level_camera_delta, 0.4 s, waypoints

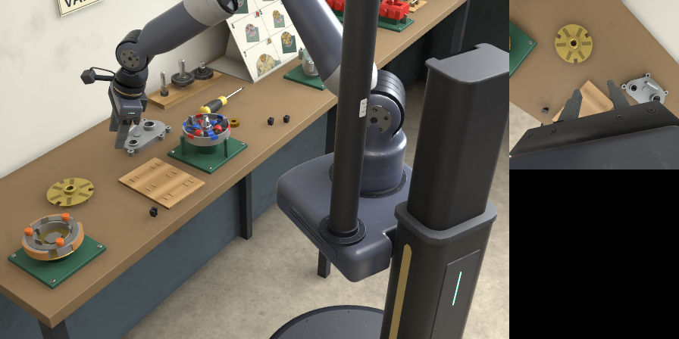R -318 766 1213, -32 95 6, -34 -18 92, 50. Base. Camera 894, -1 58 81, 100 1 0

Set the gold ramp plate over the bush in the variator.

R420538454484535506500 B500500500
